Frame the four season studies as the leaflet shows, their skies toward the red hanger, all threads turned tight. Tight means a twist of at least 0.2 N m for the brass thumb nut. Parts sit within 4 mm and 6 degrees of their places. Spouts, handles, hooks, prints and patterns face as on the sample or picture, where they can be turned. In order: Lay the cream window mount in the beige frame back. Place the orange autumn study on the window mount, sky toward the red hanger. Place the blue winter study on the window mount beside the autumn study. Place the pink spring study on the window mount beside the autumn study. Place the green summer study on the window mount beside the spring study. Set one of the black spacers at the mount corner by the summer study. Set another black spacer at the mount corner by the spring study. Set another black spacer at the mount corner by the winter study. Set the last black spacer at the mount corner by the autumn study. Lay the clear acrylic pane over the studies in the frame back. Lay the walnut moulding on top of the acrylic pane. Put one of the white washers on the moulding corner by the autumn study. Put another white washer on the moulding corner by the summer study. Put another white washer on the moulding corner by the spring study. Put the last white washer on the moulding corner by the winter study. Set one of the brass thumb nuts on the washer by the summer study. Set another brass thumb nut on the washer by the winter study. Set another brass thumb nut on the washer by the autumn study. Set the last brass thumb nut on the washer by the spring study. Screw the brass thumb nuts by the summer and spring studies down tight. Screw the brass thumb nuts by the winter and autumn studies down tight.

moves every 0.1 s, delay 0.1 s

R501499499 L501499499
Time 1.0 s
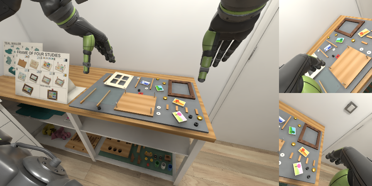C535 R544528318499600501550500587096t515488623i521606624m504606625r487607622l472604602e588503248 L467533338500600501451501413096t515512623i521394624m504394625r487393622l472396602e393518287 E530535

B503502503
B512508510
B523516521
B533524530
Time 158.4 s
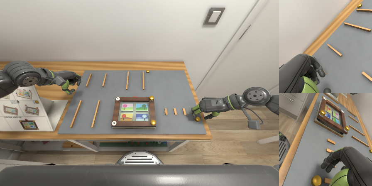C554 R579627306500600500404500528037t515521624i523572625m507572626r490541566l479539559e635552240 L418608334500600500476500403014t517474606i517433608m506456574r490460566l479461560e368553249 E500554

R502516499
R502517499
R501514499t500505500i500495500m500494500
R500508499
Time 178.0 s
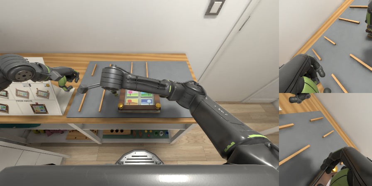C554 R470608331505600503468499595029t515525624i523568625m506569626r490540566l479539560e549584307 L419601334500600500476500403014t517474606i517433608m506456574r490460566l479461560e369552248 E500554

Re494509504 Le500518501
Re494509504 Le500518502
Re494509504 Le500518502
Re494509504 Le500518502
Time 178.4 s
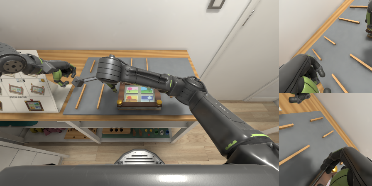C554 R470599331504600503468498595029t515525624i523568625m506569626r490540566l479539560e548579308 L419592334500600500476500403014t517474606i517433608m506456574r490460566l479461560e369551249 E500554

Re494509504 Le501519503
R501499500e494509503 L500499500e501517503
Re494507502 Le501514503
Re495505502 Le501512502
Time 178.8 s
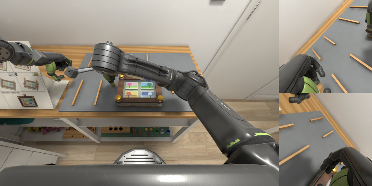C554 R470590331504600503468498595029t515525624i523568625m506569626r490540566l479539560e546574310 L418583334500600500476500403014t517474606i517433608m506456574r490460566l479461560e369549250 E500554

R501499499
R501500499e497504501 Le500507501
R501500499 L502499499
hold
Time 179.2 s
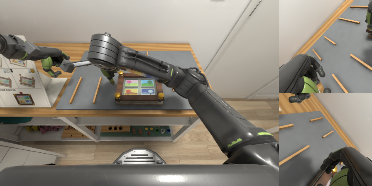C554 R470585331504600503468498595029t515525624i523568625m506569626r490540566l479539560e545571311 L418578334500600500476500403014t517474606i517433608m506456574r490460566l479461560e369548251 E500554

R501498499
hold
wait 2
Lt500501502i500498503m500500502
Lt501507510i500490511m499499514
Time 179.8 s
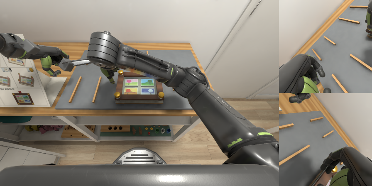C554 R470585331504600503468499595029t515525624i523568625m506569626r490540566l479539560e544571311 L419578334500600500476500403014t517474606i517433608m506456574r490460566l479461560e369548251 E500554

Lt502521517i502476516m498489534
Lt501531515i502467512m499458547
Lt498529507i505474505m500445536
Lt498520500i506487500m502450517
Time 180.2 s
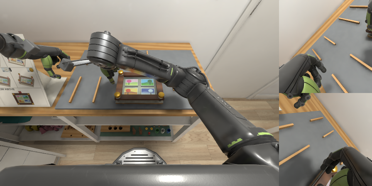C554 R470585331504600503468499595029t515525624i523568625m506569626r490540566l479539560e544571311 L419578334500600500476500403050t519492623i518409624m505446608r490460566l479461560e369548251 E500554

Lt497509499i505496499m502472502
Lm501488500
Lt499501500
Li500499500
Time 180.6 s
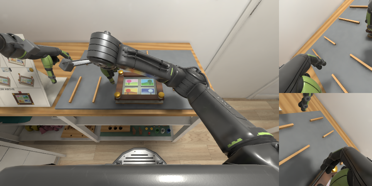C554 R470585331504600503468499595029t515525624i523568625m506569626r490540566l479539560e544571311 L419578334500600500476500403096t515512623i524395624m506395625r490460566l479461560e369548251 E500554

Lt500498501i500502501m500502500
R507499501500499500500e507496502 L507499501t500489502i500517502m500512500
R514498504500497500500e518492504 L515500503t500489501i500516501
R526498509500494500500e534486506 L527501506t500487500i500512500m500511500
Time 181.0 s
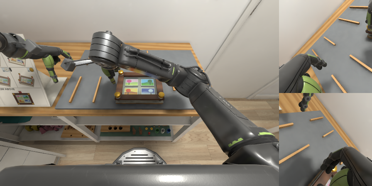C554 R472585332505600503467499594029t515525624i523568625m506569626r490540566l479539560e546571311 L420578335500600500476500403089t515506625i524404626m506400626r490460566l479461560e370548252 E500554

R535499512499492501500e548483505 L537502509t500490500i500509500m500512500
R543498514498490501500e555483501 L545503511t500489500i500512500m500512500
R546497515498489501500e554491495 L548503513t500486500i500512500m500512500
R548498515499488501500 L550504513500501500500i500511500m500512500
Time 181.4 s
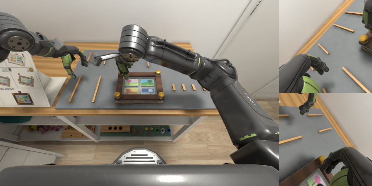C554 R484584337504600503457499590029t515525624i523568625m506569626r490540566l479539560e565564313 L433579339500600500476500403064t515494625i524416626m506413626r490460566l479461560e373547264 E500554

R547498516499488501500 L549504512t500490500i500510500m500512500
R548499516499489501500e542511483 L549505512t500491500i500506500m500511500
R548500516499489501500 L549506513t500492500i500505500m500506500
R545502515499489501500 L547507512t500497500m500503500
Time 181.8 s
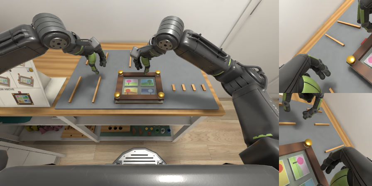C554 R507584345502600502441500581029t515525624i523568625m506569626r490540566l479539560e585566307 L457582345500600499475500403035t515479625i524429626m506429626r490460566l479461560e383547282 E500554

R542503515499490501500 L544508511501500501500t500501500
R533505511499492501500 L534510509t500496499i499503499m500503499r500499499l500499499
R522507507499494501500 L523510505t500498500i500500499m500501500r500499500
R511506503500496500500 L511507502i500499500
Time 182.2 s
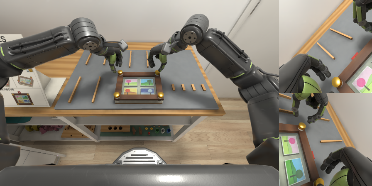C554 R521585350500600500431500573029t515525624i523568625m506569626r490540566l479539560e598569299 L472585350499600500475500403031t515477624i524432626m506431625r490460566l479461560e396548296 E500554

Lr500500501
hold
hold
R500499499
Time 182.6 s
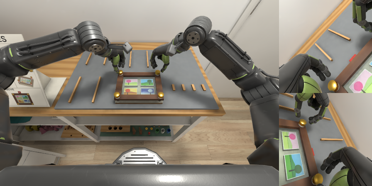C554 R524587351500600500429500570029t515525624i523568625m506569626r490540566l479539560e600570298 L475587351499600500475500403029t515476625i524431625m506432626r490459566l478460559e399549298 E500554

hold
hold
hold
L500499499
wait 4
R499499499
hold
R499499498 L499499499
hold
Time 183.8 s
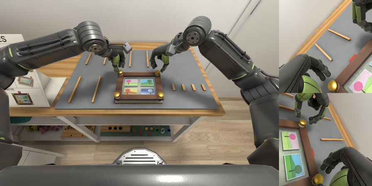C554 R524587351500600500429500570029t515525624i523568625m506569626r490540566l479539560e600570298 L475587351500600500475500403029t515476625i524431626m506432626r490460566l478460559e399549298 E500554

hold
R501503499 L501502498
R502508498t500501500i500501500m500499499 L502505498t500498500i500501500m500501500
R502510498t501505499i500499500m500497499r500500499l500500499 L502508499t500499500
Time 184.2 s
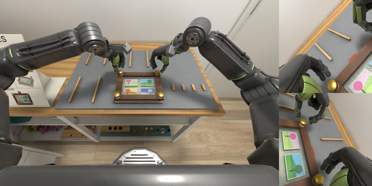C554 R524587351500600500429500570029t515525624i523568625m506569626r490540566l479539560e600570298 L475588351500600500475500403029t515476625i524431626m506432626r490460566l478460559e398549298 E500554

R501509499t500503500i500497500m500497500r499500500l500499500 L501509499t500499500
R500507499t501505499i500498500m500498500r500500499 L500507499t500494499i500503499m500503499r500500499
R500504499t500502500i500497500m500497500r500500501l500500501 L499504499t500495500i500505500m500505500r499500500
R500502499t500503500i500496500m500501500 L499502499t500495500i500505500m500505500
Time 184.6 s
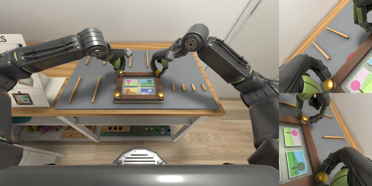C554 R524592351500600500429500570023t515529624i523567625m506567625r490540566l478539560e601572296 L475592351500600500475500403024t515472624i524433625m506434625r490460566l478460559e399551298 E500554

Rt500497501m500501500 L500501499t500501500i500504500m500499500
Rt500505499i500498499m500497499r500500499l501500499 L500501499t500498499i500501499m500501499
R500500499500502500500t501512497i499496499m500493498r500500497l501500497 L500501499500502499500t500490497i499504499m500505498r500500499
R500499499500511500500t501508498i500497499m500495499 L500500499500511499500t501482495i499507498m500509497r500500497l501500497
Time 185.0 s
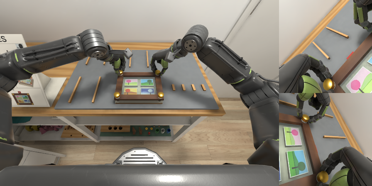C554 R524593351500600500429500570021t515530624i524565625m506566625r490540566l479539560e601572296 L475592351500600500475500403021t515472624i524436625m506435625r490460566l478460559e398552298 E500554

R500499499500522500500t501507498i499496499m500496499r500500497l501500497 L500499499500522500500t501484496
R499499499500533500500t501509497i499495498m500495498r500500497l501500497 L500499499500533500500r500500497
R499499499500541500500t501511496i499494498m500494497r500500497 L500499499500541500500t501486496r500500497l501500498
R500498499501544500500t501512496m500493497r500500497l500500498 L499499500500545499500t501485495l501500498
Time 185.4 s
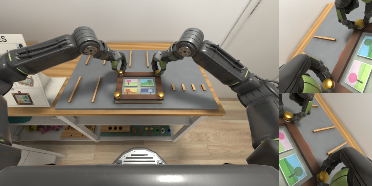C554 R524593351500600500460500591019t515531624i523564625m506565625r490540562l479539556e599573297 L475593351500600500442499419018t516470624i524437625m507436625r490460563l479460556e395553295 E500554

R500498500501545499500t502515495i499493498m500492497r500500497l500500498 L500499500500545499500t501482494i498508497m499509496r500500497l500500498
R500498500500546499500t502510497i499495499m500494498l500500498e469492519 L500499500501546499500t501480493i498509497m499510496r500499497l500500498
R500498500500547500500r500501497l500501498e471477520 L500499500501547500500l500500498
R500498499500547500500e473456521 L500498500501548500500t500480493r500499497l500499498
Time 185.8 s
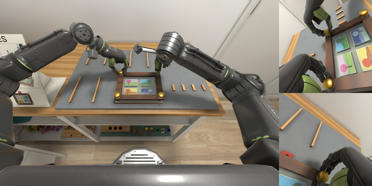C554 R524593351500600500525500597019t515531623i524564625m507565625r491540559l479539553e588572304 L475593351500600500404500473018t517469624i524436625m506437625r490460559l479460554e397556296 E500554

R500498499500547499500l500501499e475437519 L501498500500548500500i498510497m500509497l500499498
R501498500500548499500t502513496i499494498m499493497r499501499l500501499 L501498500500548500500
R503498500501549499500t502515496i499493498m499492497e465445509 L501498500500548500500t498481494r500499499l500499499
R503498500501548500500t502517495i499492498m499491497r499501499l500501499e466454504 L501498500501548501500
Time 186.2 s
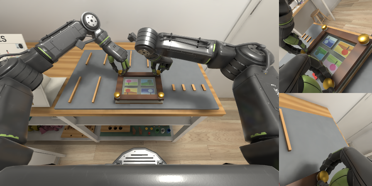C554 R524593351500600499581500558018t515531623i524564625m506565625r490541557l479541552e577550311 L475593351501600500409501541018t518469624i524436625m506436625r490459557l478459552e410557304 E500554

R503497500501547500500t501515495i499493498m500493497e465466502 L501498499501547501500t498484495i499509497m500509497
R502497500501540500500t501506498i500498499m500497499e469479501 L501498499500541501500t500494498i500504499m500504499
R501497499501530500500t500500499i500502500m500501500l500499501e478487500 L500498499500531501500t501501500i500499500m500500499r500501500l500501500e532485509
R501498499500509500500t501498500i500504500m500503500r500500501e490485497 L500498498500509501500t501503500i500497500m500498500
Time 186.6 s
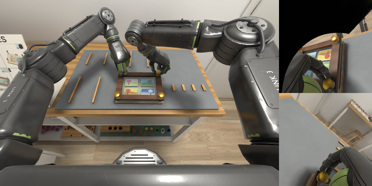C554 R524593351501600500600499499019t514530624i524563624m506564625r490542556l478541551e563535312 L475593351501600499451501587019t517470624i524436625m506436625r490458556l478458551e429554311 E500554

R501498499500486501500m500503500e500478495 L499498498500486501500t500504500i499496500m500496500
R500499498499467501500t501500500e511474492 L499499498500467501500m500497500
R500500498499455500500 L499499498501456501500i500498500
R501501498499450500500e531485490 L500499498501450500500m500499500r500500503l501501503
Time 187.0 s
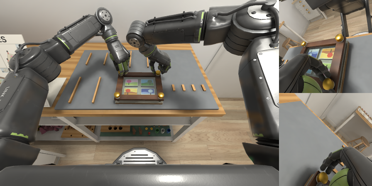C554 R524593351500600500597500525025t515527624i524567625m506568625r490541557l478540552e562526310 L475593351499600500430500571027t517473624i523432625m506432625r490459556l478459551e425553310 E500554

R501500498499449501500 L501499498500449499500t499501500r500501504
R501499498499449501500e543501489 L501499498500449499500l501501503
R501499498500449501500t500501499 L501499498500448500500t499501500l501500503
R501500498500452501500 L501499498500451500500r500500502l500500503
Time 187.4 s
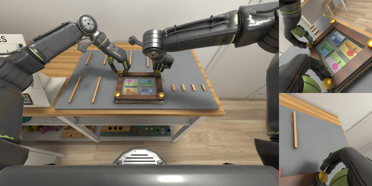C554 R524593351500600500553500585025t516527624i524567625m506568625r490541557l478540552e578522306 L475593351499600500400499504028t516474624i524431625m506431625r490460560l478461554e405555301 E500554

R501500499500455501500t500501500e539507484 L501499498501454499500t499501500
R501500499499456501500 L501499499501456500500r500500502l500500502
R501499499499458501500t500499501i500501500r500500502l501500502 L501499499500458500500m501499500r500500502
R501499499500459501500t499498500m500501500r500498503e526509486 L501499499500459499500r500500502l500500502e500483498
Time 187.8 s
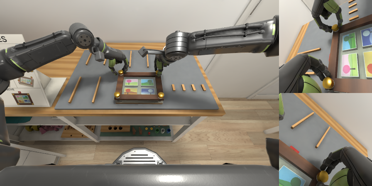C554 R524593350500600500488500599024t516528623i524567625m506568625r490541557l478540552e595525299 L475593351499600500420500440029t516475624i524431625m506431625r490460562l478461557e394551294 E500554

R501499500500461501500t499498500 L500499499500461500500r500500502
R501499500500463501500t500498500r500499504l500500502 L500498499500462500500r500500502l501500501
R501500500500464501500t500498501i500501501l500500503 L501499499500463500500l501500501
R500499500500464500500r500501503 L501499499500464500500r500500501
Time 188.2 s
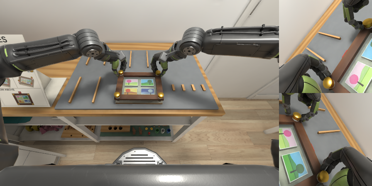C554 R524593351500600500437500577027t515526624i524568625m506569625r490540561l478540555e604529294 L475593351500600500465500406029t515475624i524431625m507430625r490460565l479461559e396546295 E500554

R499499500500464500500m500501500r500501503e503531505 L501499499500464500500e523493516
R499499500500462500500r500500502l500500502e498543510 L500499499500463500500
R501499499500457500500r500500502e490546514 L500499500500458501500
R500499499500453501500r500500502 L501499500500453501500
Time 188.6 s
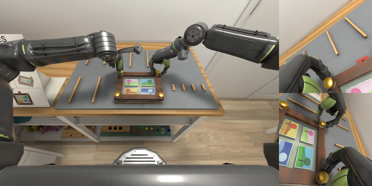C554 R524593351501600500405501533030t515525624i524569626m506569625r490540565l478540558e605542296 L475593351500600500519500402029t515475624i524431625m507430625r490460566l479461560e405544302 E500554

R500499500500450501500 L501499499500450500500e546484518
R499498500500448500500l501499501 L500500499500449500500e549468513
R499498499500449500500 L499498499500449501500e548462507
R499498499500449500500t500502500i500498500e449495522 L499497499500449501500m500501500e547471504
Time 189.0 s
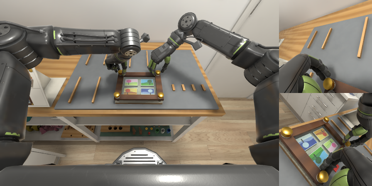C554 R524593351500600500408500461030t515524624i524569626m506570625r490540566l478540559e593551304 L475593350500600500580500440029t515475624i524431625m507430625r490460566l479461560e422537308 E500554

R499498500500449500500t500508498i500496499m500497499r500500499 L499498500500448500500t500494499i500503499m500504499l500500499e545477501
R499498500501452499500t500505500i500494500m500494500r500500499 L500498500501452500500t500494500i500507500m500507500l500501500e538489501
R500499500501460499500t500504500i500495500m500490500 L500498500501461500500t500499500i500501500m500501500e528497501
R500498500500471499500t500498501i500501500m500497501e467492504 L499499499500472500500t501494499i499501500m499502499r500499499l500500499
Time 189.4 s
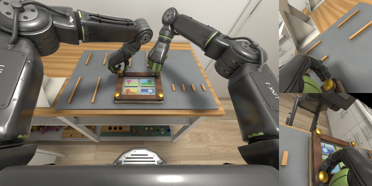C554 R524593351499600500457499410022t515529624i524565626m506566625r490540566l479539559e572549312 L476593350500600500600500508022t515472624i524435625m507435625r490460566l479461559e441527309 E500554

R500498500501485499500t501507498i499497498m500500499r500500499l500500499 L499499499500486500500t502486496i499504498m499504497r500500497l501500497e509503501
Rt501515495i499493497m500498497r500500497l500500497 Lt502481494i499507498m499507497
Rt501515495i499492498m500496497l501500497 L499499500500500500500r500500497l501499497
R501499498500500499500t501511497r500500497 Lt502482495i499508498m500507498r500500497
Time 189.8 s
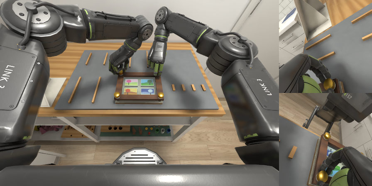C554 R524593351499600500475500403020t515531624i524566625m506565625r490540565l479539558e564546313 L476593351500600500596500527019t515470623i523436624m506437623r490460563l479461557e446527310 E500554

Rt502512497i499491498m500494498r500500497l501501498 L498499499i499509498l500500498
R501498498500504499500t502516495i498490497m500493497l500500498 L498499499500504500500m500508498r500500497l500500498
R501499499500514499500r500500497l500500498 L498500499500514500500t502482494l500500498
R501499499500526500500t503519494i498489497m500491497r500500497l500500498 L499500499500527500500t502481494r500499497l500499498
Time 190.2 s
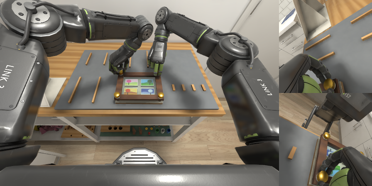C554 R524593351500600500471500404019t514531624i524564625m506565624r490540561l479540555e565546313 L476593351500600500597500523018t515470624i523437625m506438624r491460560l479460554e446527310 E500554

R501499498501539500500l500501498 L499500499500540500500
R501500498501548500500e551503486 L498500499500549499500e473484492
R500500498500552500500t504518494r500501498l500501498 L498500498500552499500m500506497r499499499l500499499
R500500498500553500500 L498500498500552500500
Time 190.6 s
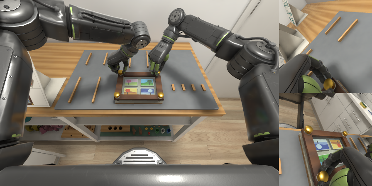C554 R524593351500600500423500436018t514531624i524564625m506565624r490540558l478541553e580548310 L476592351500600500594500465018t515470624i524437625m505438624r491459558l479460553e438521307 E500554

R500500498500553500500e547496476 L498501499499552500500e461493488
R500500498501552500500t505518494r500501499l500501499 L498501498499552500500r500499499l500499499
R500500498501551500500e532483477 L498500498500551500500
R499500498500549500500e521469480 L499501498500549500500e457505484
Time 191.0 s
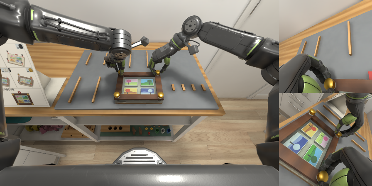C554 R524593351501600500400501507018t515531624i524564625m506564624r490541557l478542551e599546301 L475592351500600500544500410018t517470624i524436625m505438624r490458557l478458551e421518302 E500554

R499500498500544501500i498489497r499502499e509457485 L499501498500544499500
R500500498501537501500e499455489 L499501498500538499500
R500500498501535500500 L499501498500535499500t499483495i498511497r500499499
R500500498500534499500e491477498 L499501498500535500500e479508489
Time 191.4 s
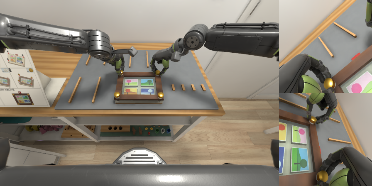C554 R525593351500600500422500563018t516531624i524564625m506564624r490543556l478542551e604530294 L475593351500600500485500401018t517469624i524435625m505438624r490458556l478458551e406521296 E500554

R500500498500535500500 L499501498500535500500e483505490
R500500498500535500500 L499500498500535500500
R500500499500535499500 L499500498500535499500
R500500499500535499500 L500501499500535499500e487532502
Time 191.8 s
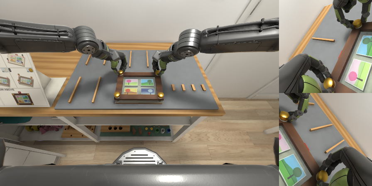C554 R524593351500600500463500593018t516531624i524565626m506564624r490543556l478542551e600522294 L475593351499600500439500421018t516468624i523435625m505437624r490457556l478458551e399523292 E500554

R500500499501535500500t501518494i498488496m500493498 L500501499500536499500e490542506
R500500499501537500500 L499501498500537500500
R500499500500539499500t500517495i498489497m500495499 L500501498500539500500
R500499500500543499500t501519494i498488497m500494498e460495515 L500501499500543500500
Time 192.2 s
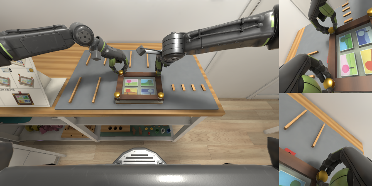C554 R524593351500600501515499599018t516531624i524564625m506563624r490543556l478542551e590518299 L475593351500600501407500462018t515468624i523435625m505436624r490457556l478458551e396537294 E500554

R501499500500547500500 L500500499499548500500
R501499500500550500500t502520493i498489496e457502514 L500500499499551500500
R501499501500551499500 L500501499500552500500
R501499501501552499500 L500500499500552500500e549506524
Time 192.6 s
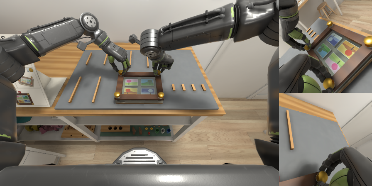C554 R524593351500600500575500567018t515530624i524563625m506563625r490543556l478542551e573517305 L475593351500600500405500531018t515468624i523435625m505436624r490457556l478458551e406545302 E500554

R501499500501552500500 L500500499500552500500
R501498500500547500500t502511497i499496499m500497499 L500500499500547500500t501492498i499506499m500505499
R501498500500538500500t501500500i500500501m500499500e479514505 L500500498500538500500t501500500i500499500m500501500e543497509
R501498500500519500500t501498500i500503500m500502500 L500499498500519501500t500502500i500498500m500498500
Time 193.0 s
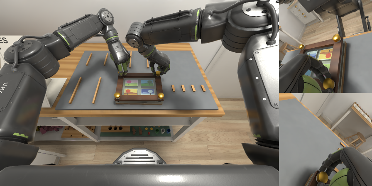C554 R524594351500600500600500502019t514529624i524562625m506563625r490543556l478542551e559524309 L475594351501600500448500585019t514469624i523435626m505436624r490457556l478458551e426548311 E500554

R501499499500494500500t501496500i500505500m500504500 L500500498500493501500t500503500i500496500m500496500
R500499499500473501500m500504500 L499500498500472501500t500502500
R500499498499458501500m500503500 L499500498500458500500
R500499498499451501500e530485491 L500498498500451500500t500502500m501500500r500501501l500501501e450499482
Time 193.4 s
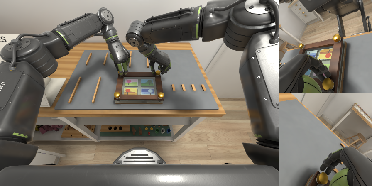C554 R524593351500600500598500518027t514525624i524567625m506567625r490543556l478542551e559523309 L475593351499600500435500576025t514472624i523431626m505432625r490457556l478458551e426547310 E500554

R501499498499449501500i500501500m500501500r500499502l500499501 L500498498500448500500t500503500m501500500r500501502l500500503
R501499498499449501500t501500500i500502500m500502500r500498506l501498505 L501498498501448500500m501499500r500502506l501502505
R501500498500449501500r500498505l500498504e542496486 L501499499501448500500e461488475
R501500499500451501500r500498504l501498506 L501499499501451499500r500501504
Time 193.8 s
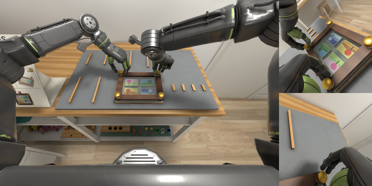C554 R524593351500600499566500575029t514525624i524568625m506568625r490542558l478541552e574518305 L475593351499600500402499520028t514475624i523431626m506431625r490459558l478459554e406546302 E500554

R501500498500456500500r500499505l500500503 L501498498501456499500r500500502e479477481
R501499499500460500500l500501503 L501498498500459499500t501500500r500500502l500500501
R501499499499462501500r500501503l501500502e531507487 L501498499500461500500r500500502l500500502e497470490
R501500499499464501500r500500502l501500501 L500499499500464500500m500500501r500500502l500501502
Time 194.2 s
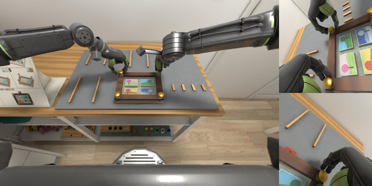C554 R524593351501600500498500600030t515525624i524569625m506569625r490540565l478540558e590519299 L475593351500600500414500448029t515475624i523431626m506431625r490459563l479460557e396536294 E500554

R501499499500465501500 L501499498500465500500r500500502l500500502e505481498
R501499499500466501500l500499501 L501500498500465500500t500501500r500500502l500500501e506498504
R501499500500466500500 L501499499500465500500l500500501e506510508
R500499500500466500500 L500499500500466500500
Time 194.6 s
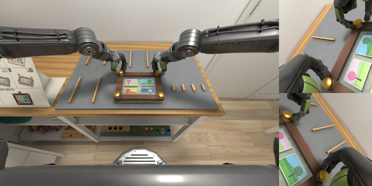C554 R524593351500600500449500586030t515525624i524569625m506569625r490540566l479539559e600522294 L475593350500600500451500413030t515475624i523431626m506431626r490460565l478460559e397529293 E500554

R499499500500466501500e512530502 L500499500500465500500
R499499500500465501500e510541506 L501498500501465500500
R501500499500464500500e504547509 L501498499501465501500
R501499499500460500500e495545512 L501499499500461501500
